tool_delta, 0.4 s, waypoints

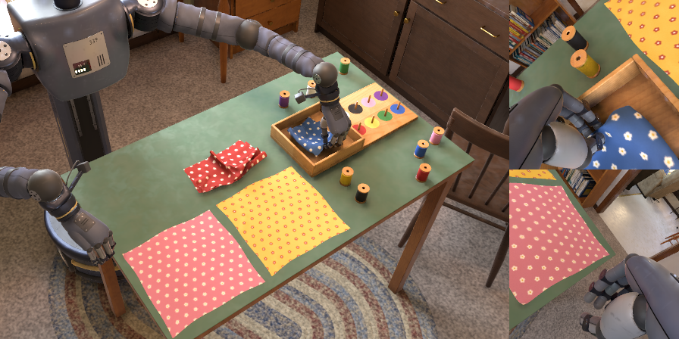R -321 1188 765, 0 100 0, 88 0 -48, 12, tips 15 33 124, 21 60 126, 4 60 126, -13 61 121, -28 63 110. L 278 1261 1226, -10 98 15, -58 -18 80, 0, tips 17 -46 121, 22 -59 126, 4 -57 125, -13 -51 122, -28 -54 109. Base. Camera 1310, 3 75 66, 100 -4 0

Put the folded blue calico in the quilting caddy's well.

R500500500500500500501t500500500i500500500m500500499r500500500l500500500 L500497503500500500500t501480490i498518492m500508496r500499500l500499500 B501500500
